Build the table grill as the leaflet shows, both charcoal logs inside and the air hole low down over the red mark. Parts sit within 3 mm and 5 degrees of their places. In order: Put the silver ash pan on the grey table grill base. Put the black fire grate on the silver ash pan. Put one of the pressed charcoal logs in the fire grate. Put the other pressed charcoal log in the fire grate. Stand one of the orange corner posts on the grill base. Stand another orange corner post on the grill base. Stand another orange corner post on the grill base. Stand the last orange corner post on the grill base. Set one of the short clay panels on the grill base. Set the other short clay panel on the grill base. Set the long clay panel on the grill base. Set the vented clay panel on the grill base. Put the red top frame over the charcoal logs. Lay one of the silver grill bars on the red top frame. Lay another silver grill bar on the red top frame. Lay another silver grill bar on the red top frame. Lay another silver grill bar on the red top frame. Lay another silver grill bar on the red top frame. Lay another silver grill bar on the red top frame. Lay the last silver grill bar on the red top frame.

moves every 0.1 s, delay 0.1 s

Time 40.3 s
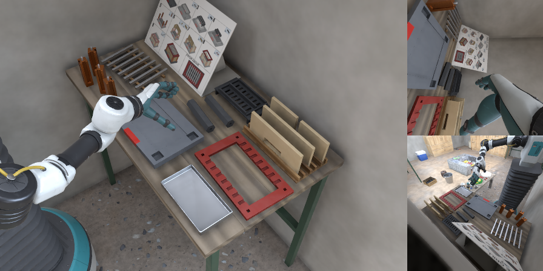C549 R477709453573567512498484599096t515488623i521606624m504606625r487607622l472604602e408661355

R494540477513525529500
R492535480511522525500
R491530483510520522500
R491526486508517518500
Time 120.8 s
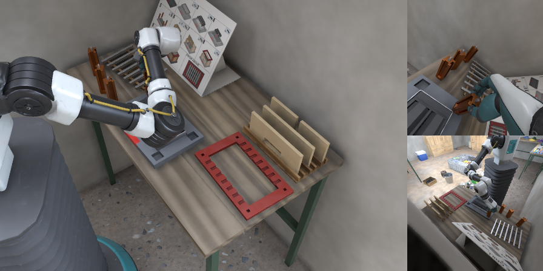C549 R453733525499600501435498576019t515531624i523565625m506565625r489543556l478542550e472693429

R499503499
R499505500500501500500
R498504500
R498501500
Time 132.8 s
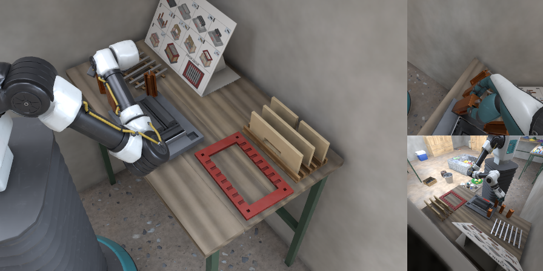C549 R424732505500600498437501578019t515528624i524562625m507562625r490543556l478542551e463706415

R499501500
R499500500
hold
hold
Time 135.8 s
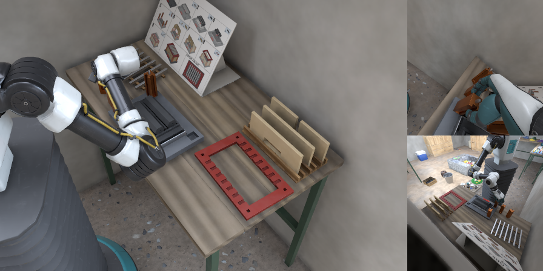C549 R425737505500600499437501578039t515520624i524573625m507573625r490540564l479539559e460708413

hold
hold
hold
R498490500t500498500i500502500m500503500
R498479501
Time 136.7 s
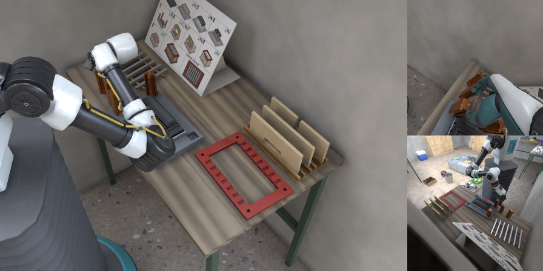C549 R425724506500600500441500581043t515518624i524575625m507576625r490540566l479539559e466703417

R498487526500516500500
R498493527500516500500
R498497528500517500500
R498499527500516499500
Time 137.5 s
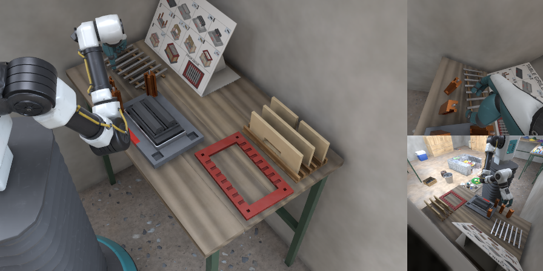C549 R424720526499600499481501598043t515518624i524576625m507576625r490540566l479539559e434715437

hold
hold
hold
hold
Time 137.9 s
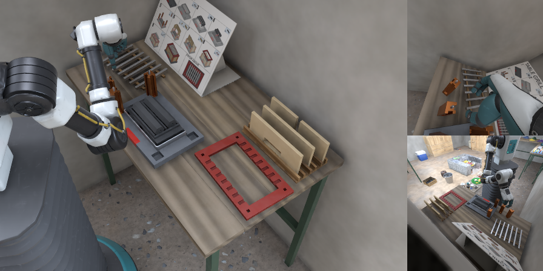C549 R424720527500600499481501598043t515518624i524576625m507576625r490540566l479539559e432716438

hold
R499498498
hold
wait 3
B497505496
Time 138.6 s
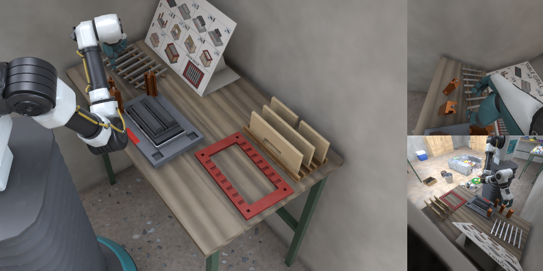C549 R424720526500600499481501598043t515518624i524576625m507576625r490540566l479539559e432716438

B493513489
B489523481
B485532475
B481540469
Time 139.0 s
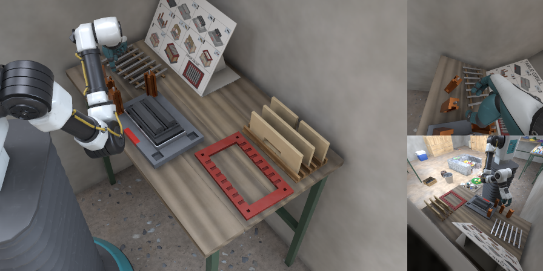C549 R424720522500600499484501599043t515518624i524576625m507576625r490540566l479539559e428716433

B478545464
R499499500 B477548461
B477549461
B478547462
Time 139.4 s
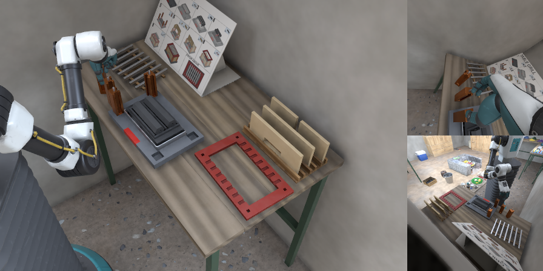C549 R417720504500600499494501600043t515518624i524576625m507576625r490540566l479539559e413716416

B479544464
B482539468
B485532474
B488524481
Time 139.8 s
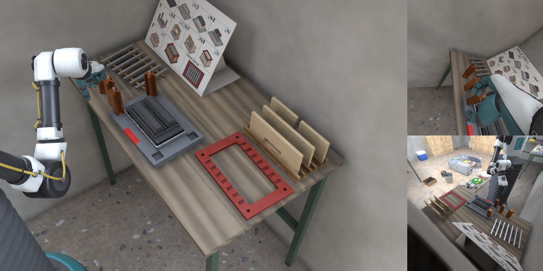C549 R410719487500600499505501600043t515518624i524576625m507576625r490540566l479539559e398716399

B492515488
hold
hold
hold
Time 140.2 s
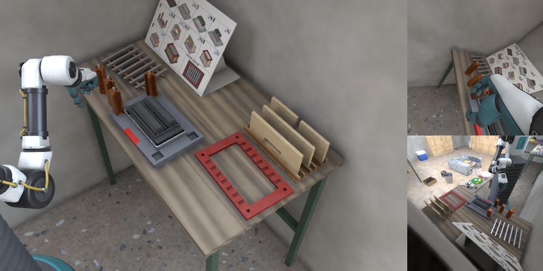C549 R406719481500600499509501600043t515518624i524576625m507576625r490540566l479539559e391716394

hold
hold
hold
hold
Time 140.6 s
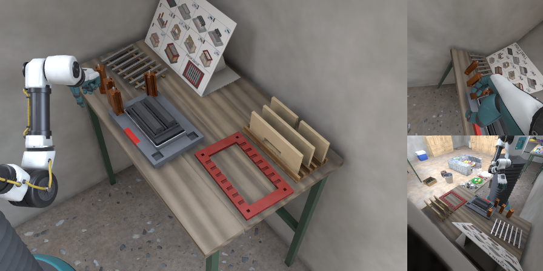C549 R408720482499600499509501600043t515518624i524576625m507576625r490540566l479539559e391716394

hold
hold
R502498510500507500500
R504497521500515500500
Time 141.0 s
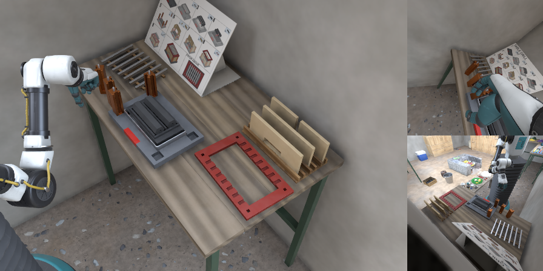C549 R407720482500600499509501600043t515518624i524576625m507576625r490540566l479539559e391716394

R505497530500519500500
R506498532500519499500
R507498532500519499500
R508498531500520499500
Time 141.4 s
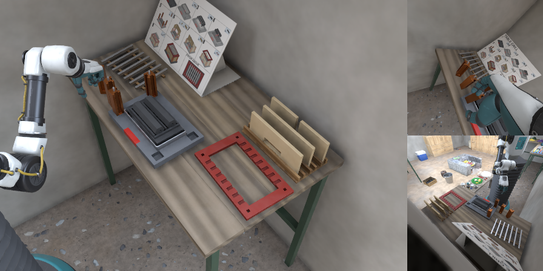C549 R410719493499600499533501595043t515518624i524576625m507576625r490540566l479539559e382714407

R508499530501520499500
R507500530501520499500
R507502530501520499500
R506505530500520499500
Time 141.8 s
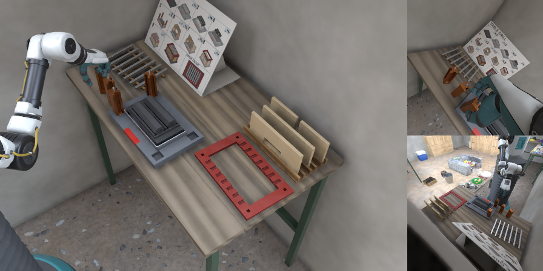C549 R413720506499600499558501581043t515518624i524576625m507576625r490540566l479539559e375707419

R506510528500519499500
R505514525501518499500
R504518516501514499500
R501518507501509500500
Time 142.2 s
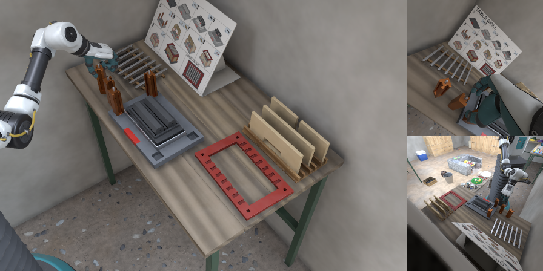C549 R416724518500600499579501562043t515518624i524576625m507576625r490540566l479539559e372698430

R500512501501505500500
R499506500
hold
R499500499
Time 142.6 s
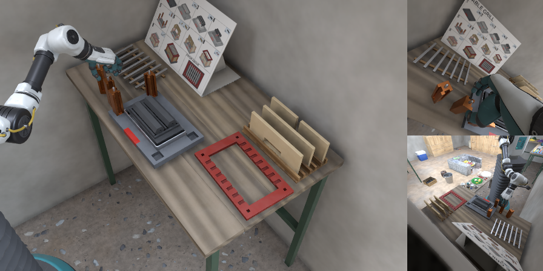C549 R417731520500600500584500554043t515518624i524576625m507576625r490540566l479539559e371697431

R499499499
hold
hold
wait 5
R500500498
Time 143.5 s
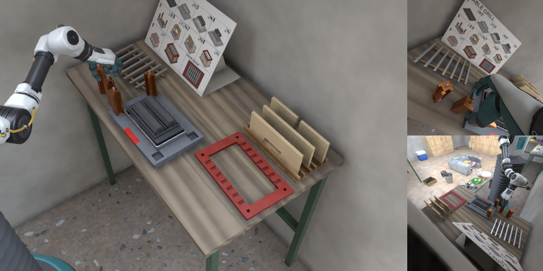C549 R417731520500600500584500555043t515518624i524576625m507576625r490540566l479539559e371697431

R501502498
R501508499
R500512500
R499513499
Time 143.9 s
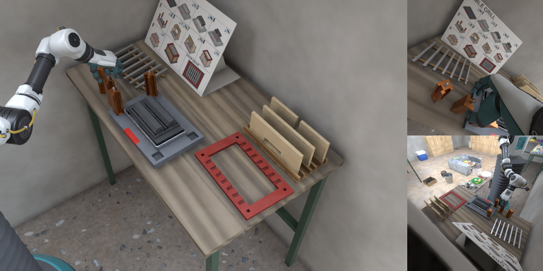C549 R418734520500600500584500555043t515518624i524576625m507576625r490540566l479539559e372697431

R499509499
R498507499500501500500
R499505499
R499502499
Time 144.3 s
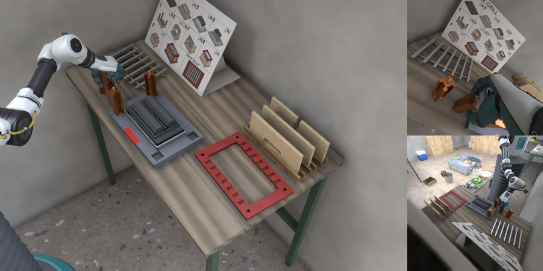C549 R418739520500600500584500554043t515518624i524576625m507576625r490540566l479539559e372698430

hold
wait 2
Rt500505500i500495500m500495500
hold
Ri500495500m500495500
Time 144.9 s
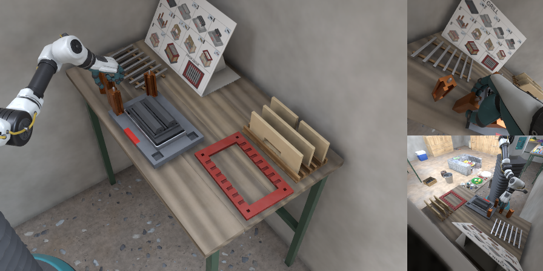C549 R418739520500600500584500554038t515520624i524573625m507574625r490540566l479539559e372698430

Rt500504500i500495500m500495500
Ri500495500m500495500
Rt500503500i500495500m500495500
Rt500503500i500494500m500495500
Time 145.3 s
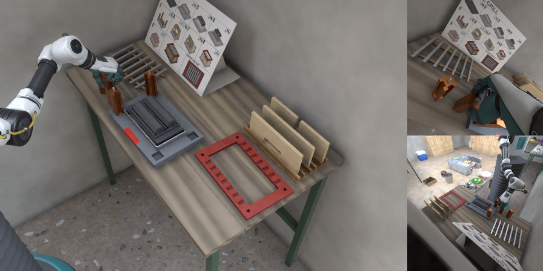C549 R418739520500600500584500554028t515524624i524568626m507568625r490540566l479539559e372698430

Rt500502500i500498500m499499500
Rt501509498i499496498m499497498r500500498l500501499
Rt501517496i499494498m499494497r500500497l501500497
R499493500500499500500t502518495i499493497m500493497
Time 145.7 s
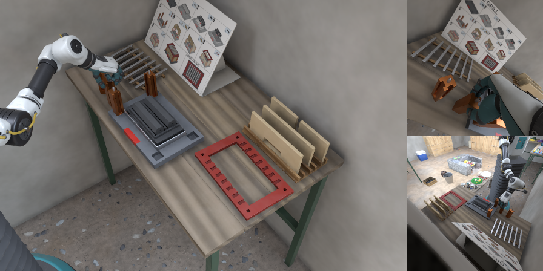C549 R418739520500600500584500554026t515525624i524566625m506566625r490540565l479539559e372698430

R500483500500497500500i499491498m500492498r500500497l501501497
R505470499500492499500r500500497l501500497
R513460496500487500500t501516496m500491497
R521457494500483500500r500500497l500500498
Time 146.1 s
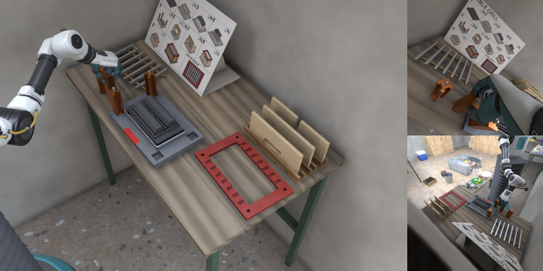C549 R419732520500600500580500561025t515526624i524566626m506566626r491540561l479539555e373698430

R525459491501481500500
R527464488500480500500
R528467484500480500500m499492497r499501498l500501498
R527472481500481500500
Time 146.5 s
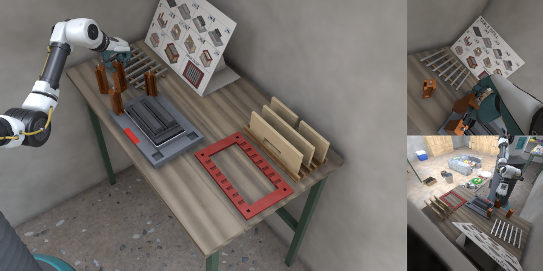C549 R431716516500600500560500580025t515526624i524566626m507566625r491540559l479540553e384697428

R526476478500480500500
R525480476500480500500r500501499l500501499
R525483474500481500500
R523487471500481500500
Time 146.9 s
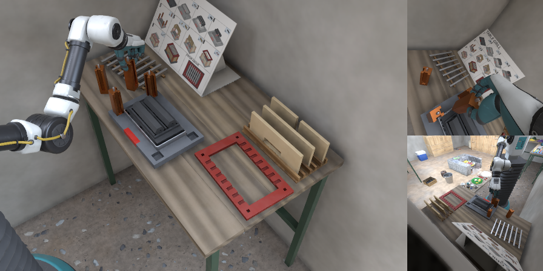C549 R442708507500600500534500594025t515526624i524566626m506566625r490541557l478541551e401694422

R521491469500481501500r500501499
R520494467501480501500
R518497465501480500500
R517500463500480500500
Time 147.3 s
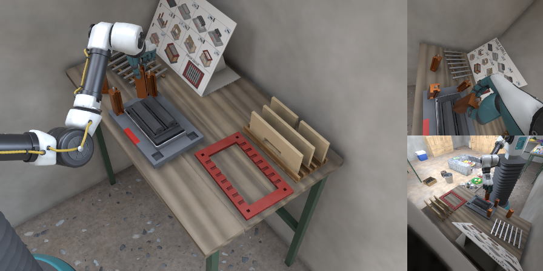C549 R452705494500600500506500600025t515526624i524566626m506566625r490542556l478541551e417691408

R515504462500481501500
R513507461500481501500
R511510459500480501500
R509513459500480501500
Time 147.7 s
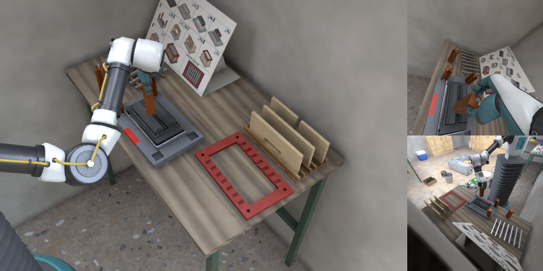C549 R459708478500600500477500597025t515526624i524566626m506566625r490542556l478541551e431684389

R508517459500481500500
R506520460500482500500
R504522461500482501500
R502523469500484501500
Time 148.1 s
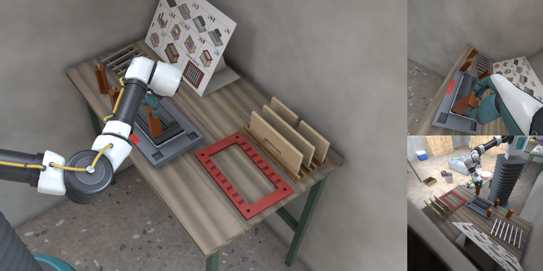C549 R463717462501600500451500587025t515526624i524566626m506566625r490542556l478541551e440672372

R500520482500489500500
R498515491500494500500
R498508496500497500500
R498502498
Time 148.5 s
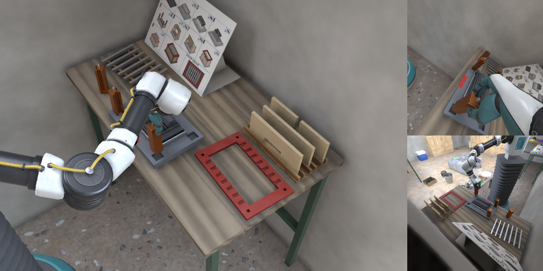C549 R464725454500600500439500580025t515526624i524566626m506566625r490542556l478541551e440670368

R498499499499499500500
R499498499
R499498499500500500500
hold
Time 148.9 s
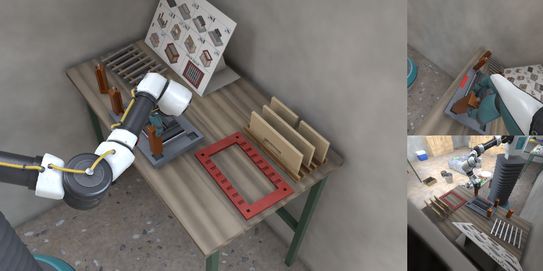C549 R464726454500600500438500579025t515526624i524566626m506566625r490542556l478541551e440671369

hold
hold
R499499501499501501500
R499501502
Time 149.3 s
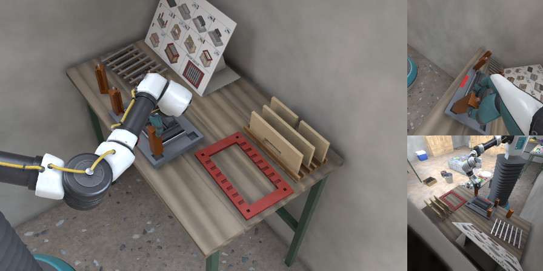C549 R464726454499600500439500579025t515526624i524566626m506566625r490542556l478541551e440671369

R498504501
R499506500
R499507499
R498506499
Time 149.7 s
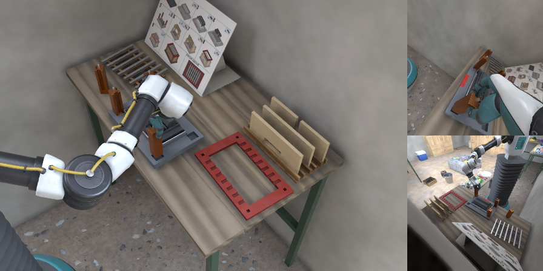C549 R464729455499600499439500579025t515526624i524566626m506566625r490542556l478541551e439674371

R498504499
R498503500
R499502500
R499502499
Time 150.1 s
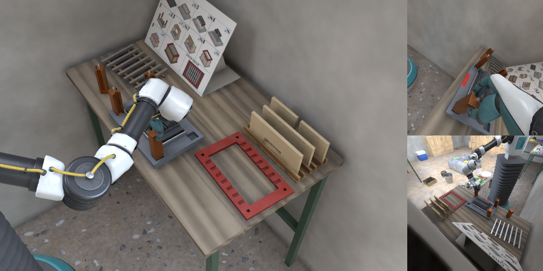C549 R464732455499600499439500579025t515526624i524566626m506566625r490542556l478541551e438676371

R499501499
hold
hold
R498498500
hold
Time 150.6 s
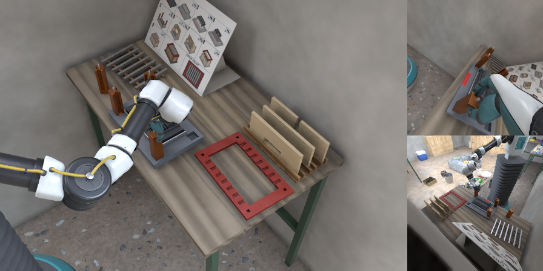C549 R464733455499600499439500579025t515526624i524566626m506566625r490542556l478541551e437677372

hold
R499497499
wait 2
R499498499
R499499499
R499501500
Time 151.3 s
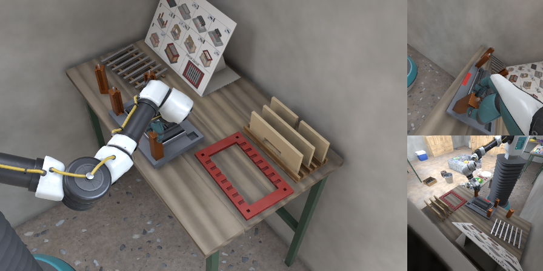C549 R464734455499600499439500579025t515526624i524566626m506566625r490542556l478541551e437677372

R498502500
R498503499
R499502499
R499501499
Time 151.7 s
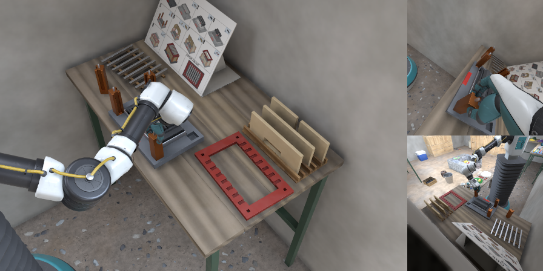C549 R464736455499600499439500579025t515526624i524566626m506566625r490542556l478541551e437678372

hold
R499499499
hold
hold
Rt500513497i499493498m500494498r500501499
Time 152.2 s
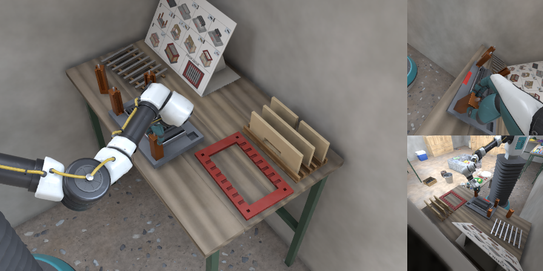C549 R464736455499600499439500579025t515526624i524566626m506566625r490542556l478541551e436679373

Rt500504499i500498499m500498499r500501500
Rt500499500i500501500m500501500r500499500
Rt500497500i500503500m500503500r500499500
Rt500495500i500505500m500505500
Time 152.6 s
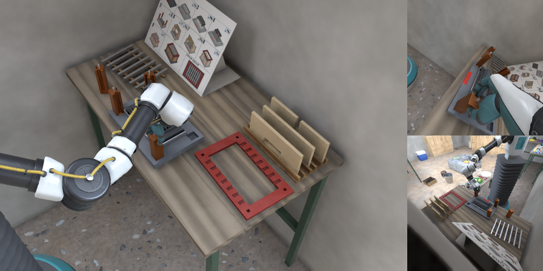C549 R464736455499600499439500579028t515524624i524567626m506567625r490542556l478541551e436679373

Rt500494500i500508500m500507500r500500503l500500503
Rt500497500i500505500m500505500r500499504l500499503
R498499500m500502500r500499507l501498506
Rt500501500
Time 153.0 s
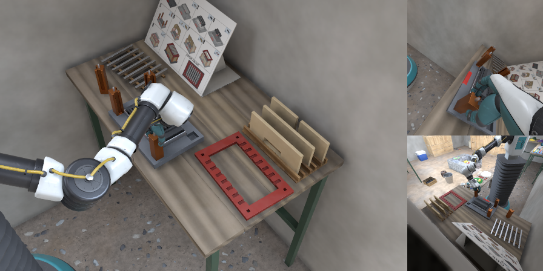C549 R464736455499600499439500579040t515519624i524574626m506574625r490541559l478541554e436679373

Rr500500504l500500503
Rl500500502
Rr500500502l500500502
hold
R499496499t500498500i500502500m500502500
R499486499r500500501
